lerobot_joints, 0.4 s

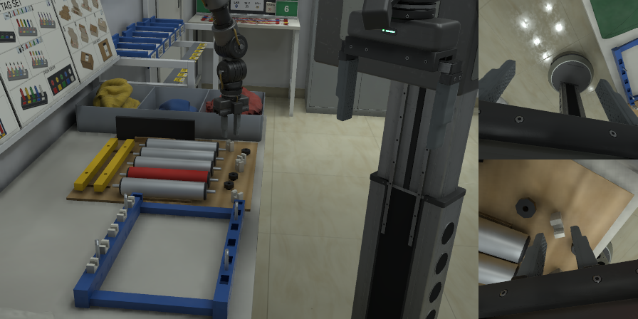R joints 2 90 -116 96 24 -6 7, -40 -635 72, 0 0 -100, -99 17 0, 34. L joints 129 27 -129 90 -72 34 147, 564 287 491, 0 0 -100, 0 -100 0, 110. Torso joints 915. Base. Camera 1097 598 691, -64 -66 -39, -73 68 3
{"right_j1.pos": 1.9, "right_j2.pos": 89.8, "right_j3.pos": -116.4, "right_j4.pos": 96.3, "right_j5.pos": 24.5, "right_j6.pos": -5.9, "right_j7.pos": 7.3, "right_grip.pos": 31, "left_j1.pos": 129.5, "left_j2.pos": 27.2, "left_j3.pos": -128.7, "left_j4.pos": 90.3, "left_j5.pos": -71.7, "left_j6.pos": 34.4, "left_j7.pos": 146.8, "left_grip.pos": 100, "t1.pos": 915.1, "forward.pos": 0.0, "left.pos": 0.0, "turn_left.pos": 0.0}

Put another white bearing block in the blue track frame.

{"right_j1.pos": 1.8, "right_j2.pos": 89.1, "right_j3.pos": -116.3, "right_j4.pos": 95.6, "right_j5.pos": 24.3, "right_j6.pos": -6.1, "right_j7.pos": 7.6, "right_grip.pos": 31, "left_j1.pos": 129.4, "left_j2.pos": 27.1, "left_j3.pos": -128.7, "left_j4.pos": 90.3, "left_j5.pos": -71.7, "left_j6.pos": 34.3, "left_j7.pos": 146.8, "left_grip.pos": 100, "t1.pos": 915.1, "forward.pos": -0.1, "left.pos": -0.1, "turn_left.pos": 0.0}
